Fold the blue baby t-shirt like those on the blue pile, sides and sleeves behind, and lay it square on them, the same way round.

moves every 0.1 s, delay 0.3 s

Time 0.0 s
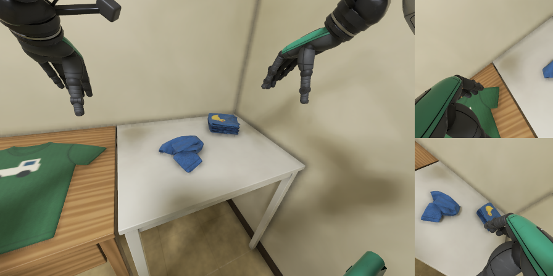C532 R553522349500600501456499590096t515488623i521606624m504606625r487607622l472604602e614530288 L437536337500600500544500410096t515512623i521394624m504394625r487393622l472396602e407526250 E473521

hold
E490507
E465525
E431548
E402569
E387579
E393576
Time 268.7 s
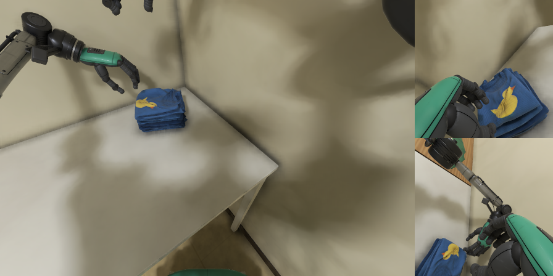C547 R469511345497595530401501489042t515518624i521576626m504576626r487576622l472578610e551498287 L436566371523597509407525474033t515478624i521429625m504429625r487428622l472426609e405543282 E500534

L494482501501495503500
L494483501501496503500
L496489501
hold
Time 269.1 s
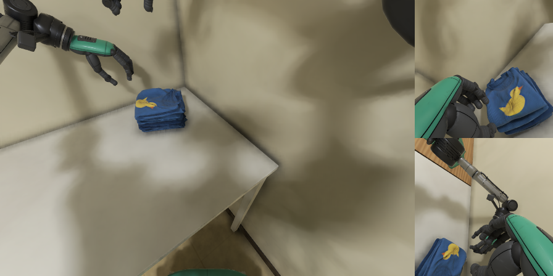C547 R469511345497595530401501489042t515518624i521576626m504576626r487576622l472578610e551498287 L433558372519597513408522469033t515478624i521429625m504429625r487428622l472426609e404540282 E500534

L500499500
hold
hold
hold
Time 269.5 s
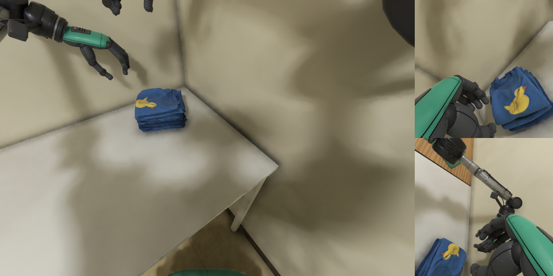C547 R469511345497595530401501489042t515518624i521576626m504576626r487576622l472578610e551498287 L432556372518598514408521467033t515478624i521429625m504429625r487428622l472426609e404538282 E500534

hold
L500499499
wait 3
L507503502499497501500t500494500i500506500m500506500r500506500l500506500
L514506505498495501500t500489500i500511500m500511500r500511500l500511500e500501500
L517508506498494501500t500495499i500502499m500501499r500506500l500506500
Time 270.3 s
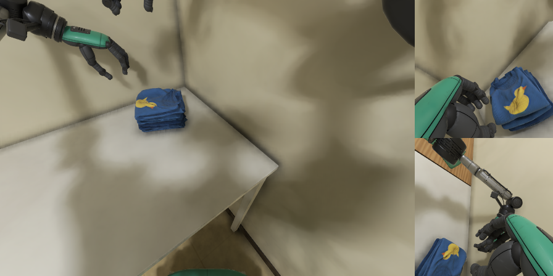C547 R469511345497595530401501489042t515518624i521576626m504576626r487576622l472578610e551498287 L432556372518597514408521467033t515478624i521429625m504429625r487428622l472426609e403538282 E500534

L517508506499495501500t500499500i500502500m500501500r500501500l500501500
L517508506499495501500t500497500i500503500m500503500r500503500l500502500
L516508506499494501500t501496499i500504500m500503500
L516508506498494502500t500499500i500502500r500502500l500502500
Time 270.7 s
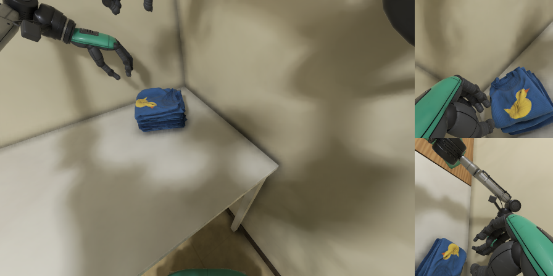C548 R469511345497595530401501489042t515518624i521576626m504576626r487576622l472578610e551498287 L437558373515598512410519461020t515470624i521435625m504435625r487436622l472435609e404539282 E500534

L516508506498495502500t500499500i500501500m500501500r500501500l500501500
L517508506499495501500t500494499i500504499m500502500
L517508506499494501500t500501500i500501500m500499500
L516508506498494501500t500496499i500503499m500501500
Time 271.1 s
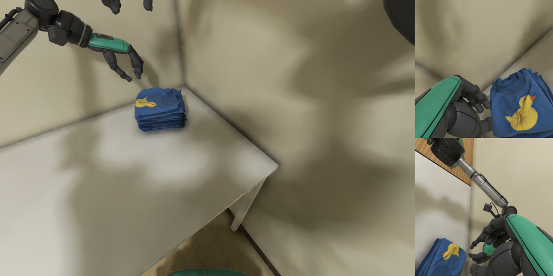C548 R469511345497595530401501489042t515518624i521576626m504576626r487576622l472578610e551498287 L444562376512599511413516453015t515468624i521438625m504437625r487438622l472436609e406540283 E500534

L516507506498495501500t500502501i500499501
L517508506499495501500t500497500i500501500
L516508506499494501500t501492498i500504499m500502499
L516508506499494502500t500501500i500499500m500501500
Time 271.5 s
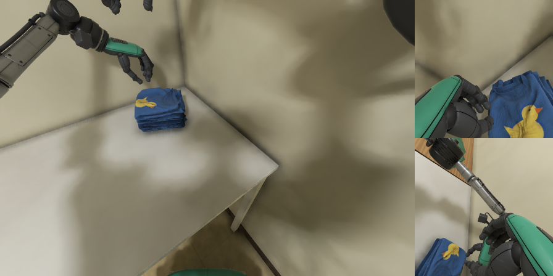C548 R469511345497595530401501489042t515518624i521576626m504576626r487576622l472578610e551498287 L451565379510599509417514446011t515465623i521441625m504438625r487439622l472437609e409541285 E500534

L516508506499495501500
L512509504499497501500
L507512502
L504513501e500502500
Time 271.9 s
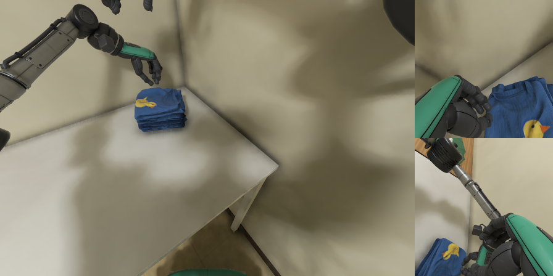C548 R469511345497595530401501489042t515518624i521576626m504576626r487576622l472578610e551498287 L457569381507599508421511439006t516463623i521442625m504440625r487439622l472437609e412542287 E500534

L505513500
L505512501
L505512501
L503510500
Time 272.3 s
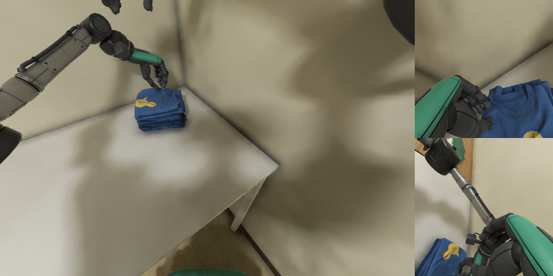C548 R469511345497595530401501489042t515518624i521576626m504576626r487576622l472578610e551498287 L461574382507600507422510438011t515466624i521440625m504440625r487439622l472437609e413543287 E500534

L501508500
L500507500
L500506500
L502504500
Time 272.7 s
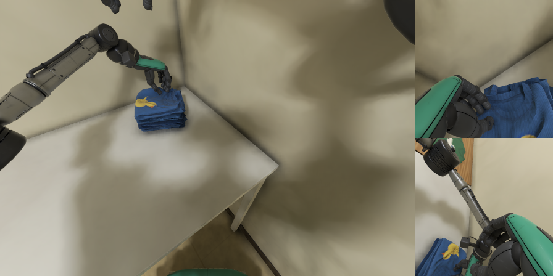C548 R469510345497595530401501489042t515518624i521576626m504576626r487576622l472578610e551498287 L462578382507599507422510438011t515466624i521440625m504440625r487439622l472437609e414545287 E500534

L503501500
L504500500
L505500501
L505500501t500501501
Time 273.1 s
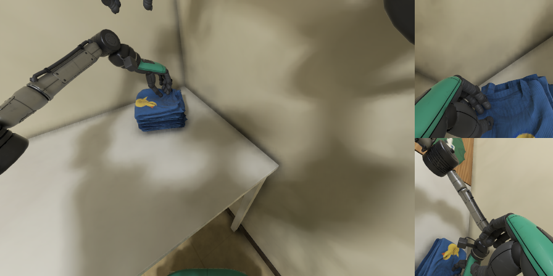C548 R469510345497595530401501489042t515518624i521576626m504576626r487576622l472578610e551498287 L463580383507599508422510438011t515466624i521440625m504440625r487439622l472437609e414546287 E500534

L504500501
L504499501
L505499501
L505500501t500499500
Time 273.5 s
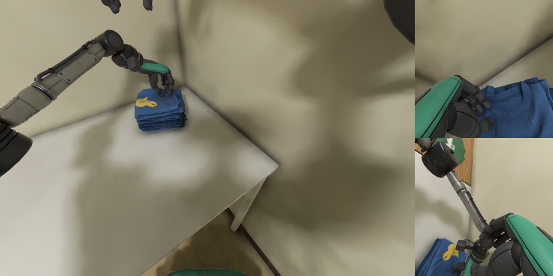C548 R469510345497595530401501489042t515518624i521576626m504576626r487576622l472578610e551498287 L464580383507599508422510438012t515468625i521440625m504440625r487439622l472437609e415546288 E500534

L505500501
hold
Lt501499499
hold
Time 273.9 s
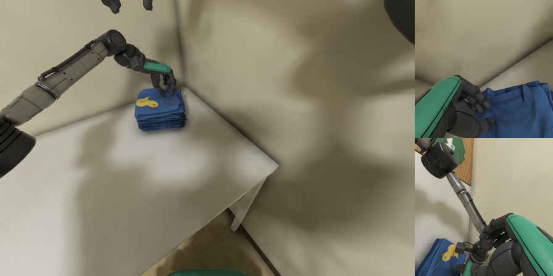C548 R469510345497595530401501489042t515518624i521576626m504576626r487576622l472578610e551498287 L466580384507599507422510438012t515467625i521440625m504440625r487439622l472437609e417546288 E500534

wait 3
L502499500
L504499500
L505499500
L504499501
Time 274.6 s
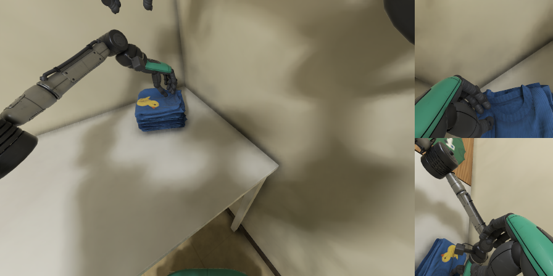C548 R469510345497595530401501489042t515518624i521576626m504576626r487576622l472578610e551498287 L467580384507599508422510438011t515466624i521440625m504440625r487439622l472437609e417546288 E500534

L503499501
hold
hold
hold
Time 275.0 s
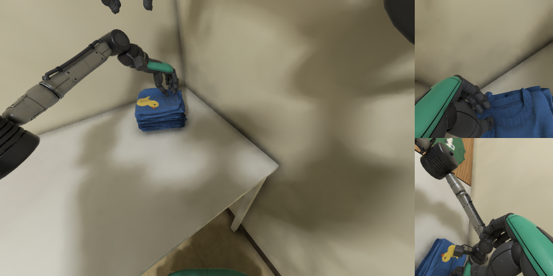C548 R469510345497595530401501489042t515518624i521576626m504576626r487576622l472578610e551498287 L468580384507599508422510438011t515466624i521440625m504440625r487439622l472437609e418546289 E500534

L500495499
L500491499
L500487500
L500487500
L500488500t499500500
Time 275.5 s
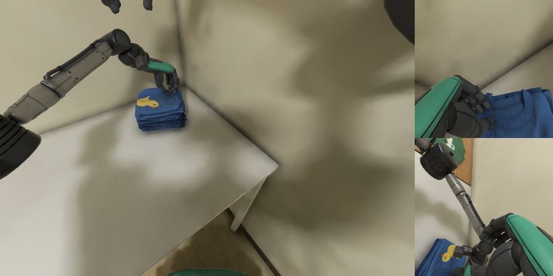C548 R469510345497595530401501489042t515518624i521576626m504576626r487576622l472578610e551498287 L469579384507599507422510438011t515466624i521440625m504440625r487439622l472437609e418545289 E500534

L499488499t499504500i500497500m500496500r500497500l500497500
L495485496501500499500t500509500i500491500m500491500r500491500l500491500
L489482492502499499500t500514500i500486500m500486500r501490500l500488500
L486482490502499499500t500517500i500483500m500484500r500485500l500487500
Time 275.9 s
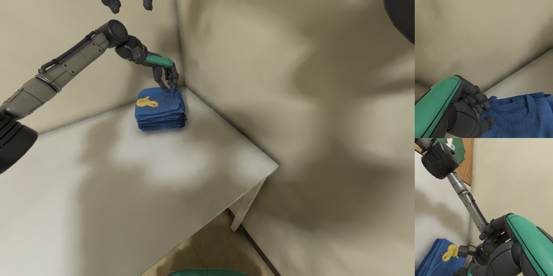C548 R469510345497595530401501489042t515518624i521576626m504576626r487576622l472578610e551498287 L468574384507599507422510438011t515466624i521440625m504440625r487439622l472437609e418543289 E500534

L486482490502499499500t500516500i500484500m500484500r500487500l501484500
L487482490502499499500r500488500e482494490
L487482490502498500500r500493500
L487481490502499500500l500499500
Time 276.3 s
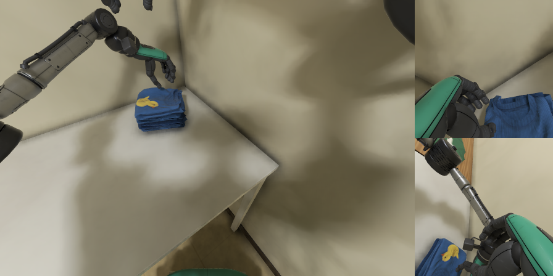C548 R469510345497595530401501489042t515518624i521576626m504576626r487576622l472578610e551498287 L464567381508599510423513437044t515482624i521423625m504424625r488425622l472423609e411542286 E500534

L486482489502499499500
L483486482502498499500
L480491475502497499500
L478493470501497499500
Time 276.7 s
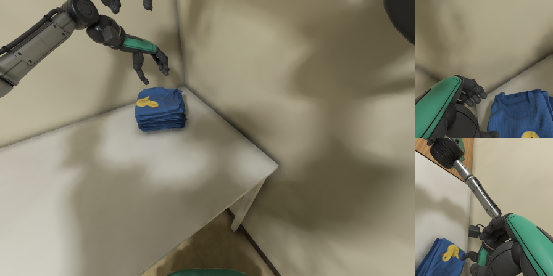C548 R469511345497595530401500489042t515518624i521576626m504576626r487576622l472578610e551498287 L459560377508599514424515436059t515490624i521416625m504416625r487416622l473413609e404540282 E500534

L478492470501497499500
L478493470501496499500
L479493470501496499500
L479493470501497499500
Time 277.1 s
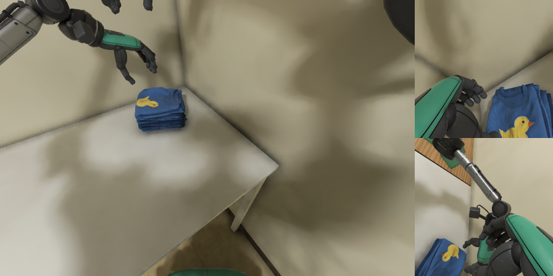C548 R469511345497595530401501489042t515518624i521576626m504576626r487576622l472578610e551498287 L450556367509598517427518434060t515490624i521416625m504416625r487416622l472413609e393541271 E500534

L479493470501497499500
L478493470501497499500
L478493471501497499500
L479493471501497499500
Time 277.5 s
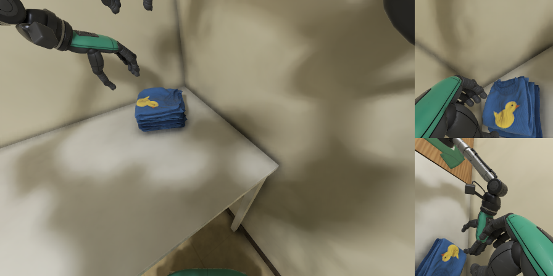C548 R469511345497595530401500489042t515518624i521576626m504576626r487576622l472578610e551498287 L441553355509598520431521431060t515490624i521416625m504416625r487416622l472413609e383540258 E500534

L479493470501497499500
L478493470501497499500
L478492470502496499500
L479493470502496500500
